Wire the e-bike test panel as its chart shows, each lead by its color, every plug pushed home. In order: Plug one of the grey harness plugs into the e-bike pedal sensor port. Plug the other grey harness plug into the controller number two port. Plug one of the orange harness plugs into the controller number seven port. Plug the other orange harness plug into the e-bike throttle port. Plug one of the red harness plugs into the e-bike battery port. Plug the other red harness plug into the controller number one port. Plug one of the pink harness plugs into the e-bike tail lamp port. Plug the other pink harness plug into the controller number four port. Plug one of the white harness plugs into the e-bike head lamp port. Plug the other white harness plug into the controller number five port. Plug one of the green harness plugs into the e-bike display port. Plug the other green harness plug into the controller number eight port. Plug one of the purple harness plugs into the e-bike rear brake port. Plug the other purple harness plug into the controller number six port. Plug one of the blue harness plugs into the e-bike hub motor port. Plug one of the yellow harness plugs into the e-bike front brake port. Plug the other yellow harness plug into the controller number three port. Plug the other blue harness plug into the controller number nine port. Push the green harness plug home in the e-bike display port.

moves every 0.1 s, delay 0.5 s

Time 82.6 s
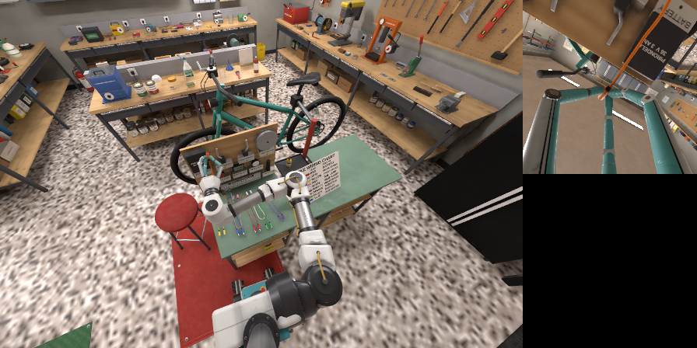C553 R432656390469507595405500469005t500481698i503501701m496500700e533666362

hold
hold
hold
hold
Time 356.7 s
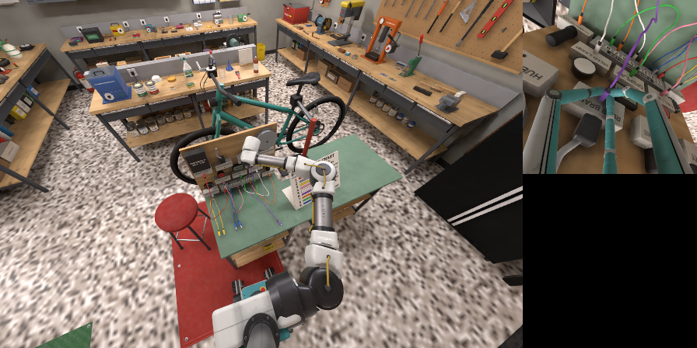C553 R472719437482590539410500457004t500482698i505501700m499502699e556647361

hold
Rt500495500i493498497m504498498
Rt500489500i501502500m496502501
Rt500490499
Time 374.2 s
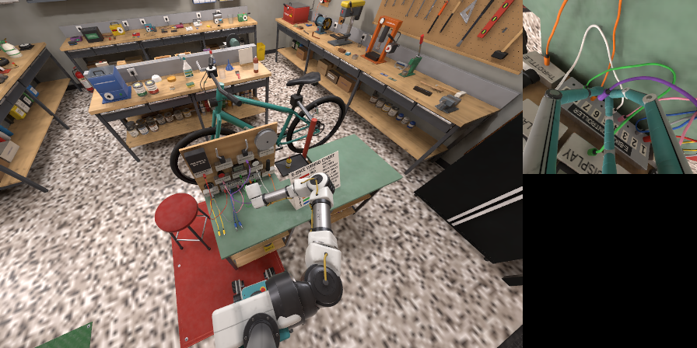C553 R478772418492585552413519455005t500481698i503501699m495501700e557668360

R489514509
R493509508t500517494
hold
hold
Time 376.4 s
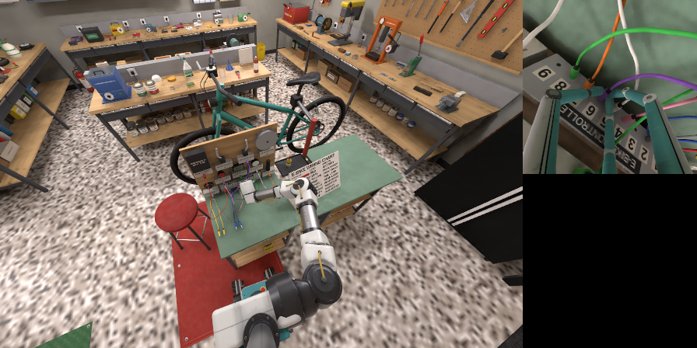C553 R467781431489582556414520452004t500482698i503501699m496501700e544677360

hold
hold
hold
R497501504t500526491i464480478m535480478
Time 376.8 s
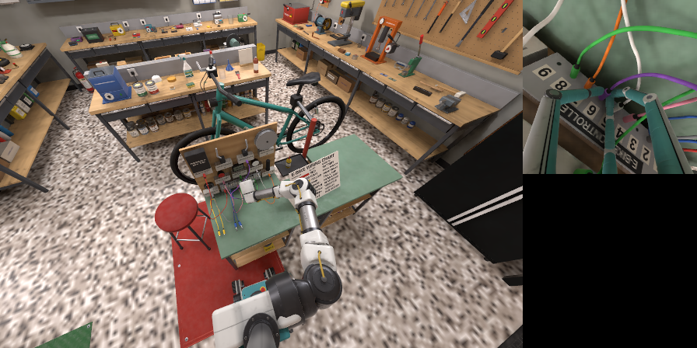C553 R467781432489582556414521453004t500482697i504501700m497502700e543677361

R496501504t500527490i462479477m536479477
R495500506
R495500508
R494500510
R493500512m536479477
R493500514
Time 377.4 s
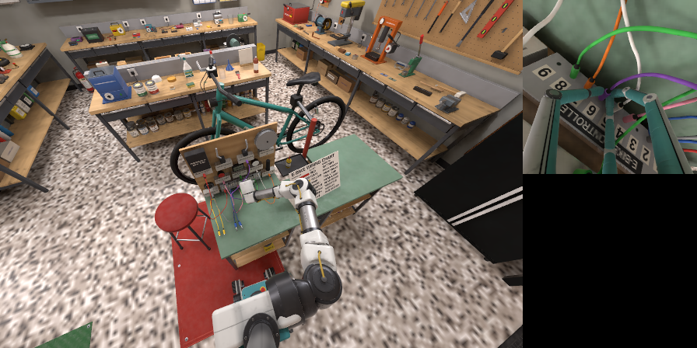C553 R467781432489582556414521453004t500482697i504501699m497502700e543677360

R492500514e504488502
R493500513
hold
hold
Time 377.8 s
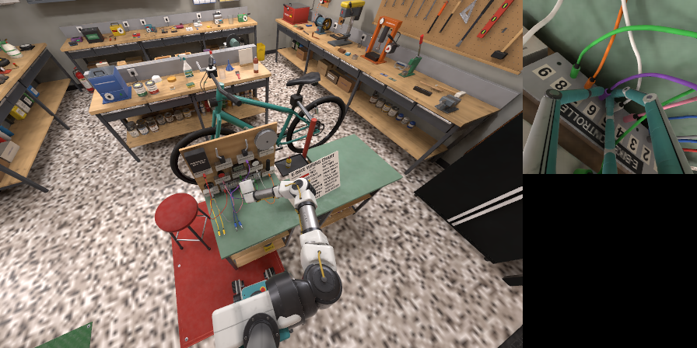C553 R466781433489582556414521453004t500482697i504501700m498502699e542678361

hold
R495501508
R496501505
hold
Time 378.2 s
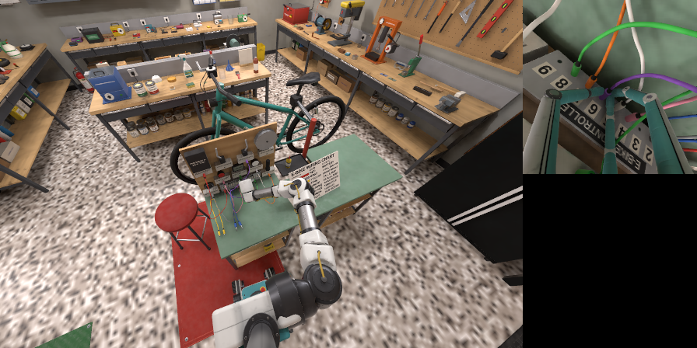C553 R465781434489582556414521453004t500483697i505501700m498502699e540677361

hold
hold
Rt500496499i493497496m504497497
Rt500489500i501502500m497502500
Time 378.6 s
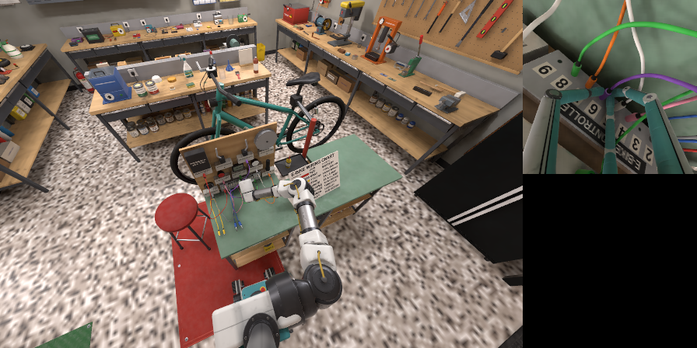C553 R466781434489582557414521453004t500483697i504501700m498502699e541677361

Rt500489500m497502500
Rt500490501
Rt500498502
Rt500502502
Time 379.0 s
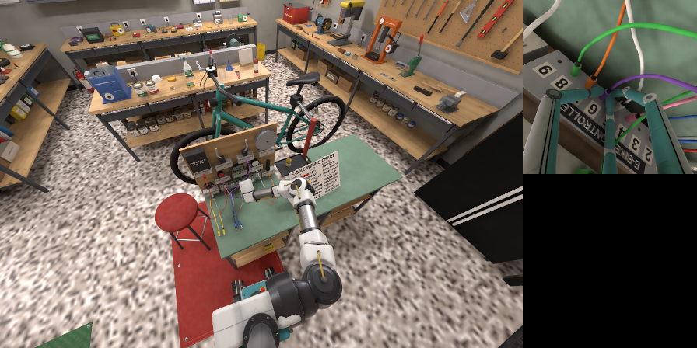C553 R466781434489582556414521453005t500481697i505501700m497501700e541677361

hold
hold
hold
R500496498
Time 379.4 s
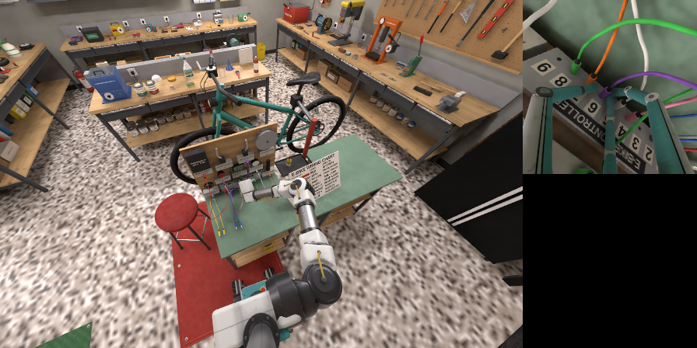C553 R466781434488582557415521452017t500469698i507503700m496504700e541677360

R503491492
R510485483
R517482474
R524480463
R527479454e556476494
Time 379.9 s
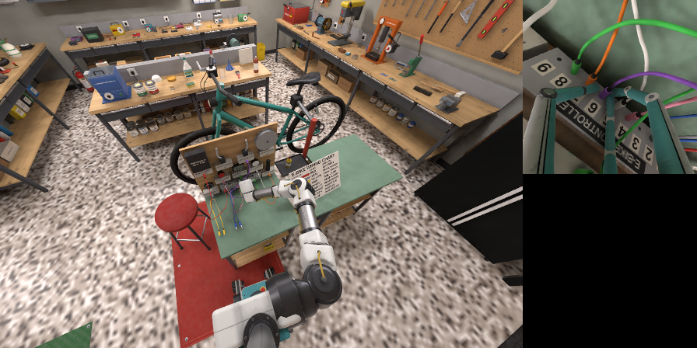C553 R466781433488582557415521452015t500472699i506503700m495504700e542677360

R527481445e559483490
R524481440498501500500e556493487
R514483434496506503500
R503484433492514506500
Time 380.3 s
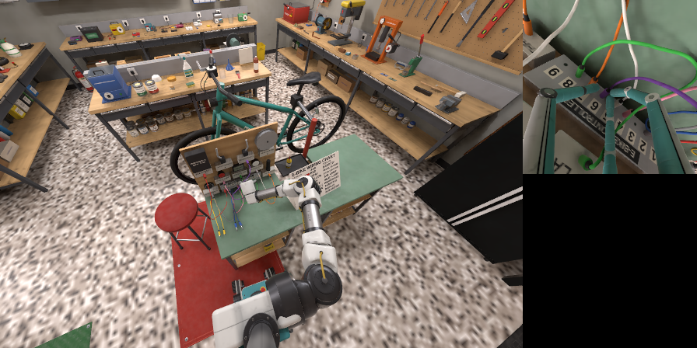C553 R471774425489582556414521453015t500472699i506503700m494504700e552672360

R489486436489523509500
R480487442485531511500e495504501
R477490455482540513500e488505503
R478492469479549514500e484503504
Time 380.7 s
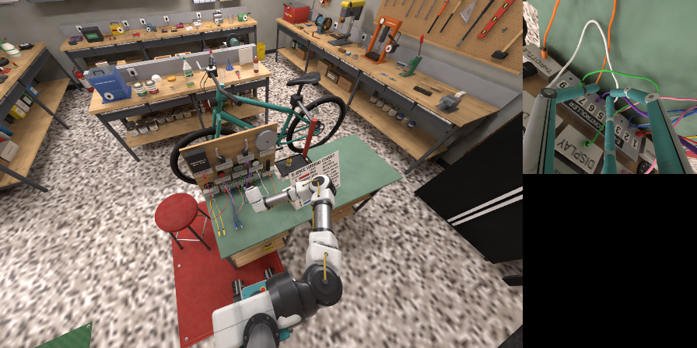C553 R480767405489583555413519454015t500472699i506503700m494504700e567669358

R480495480479555513500
R481496485480558511500
R483499487481560508500
R484500488483560504500e480508502
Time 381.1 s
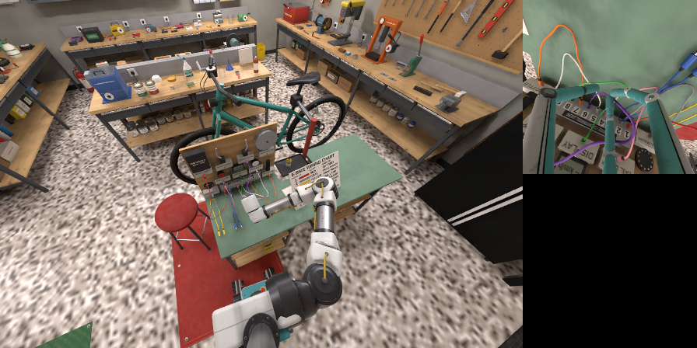C553 R475763384494589544401501483015t500472699i506503700m494504700e565672358

R485504489485561500500e476507502
R485506491487561497500e474501503
R486510491488561493500e473502502
R487512493490561490500e473504501
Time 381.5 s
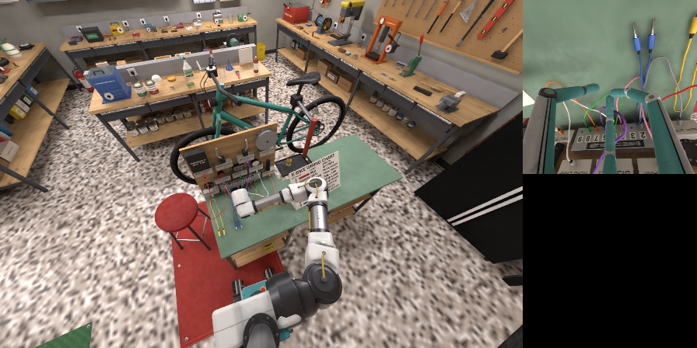C553 R471761376503597523413491549015t500472699i506503700m494504700e556676359

R488515493491561486500e471508499
R488518494493560482500e470510497
R489521495495559479500e467510496
R490524496496557476500
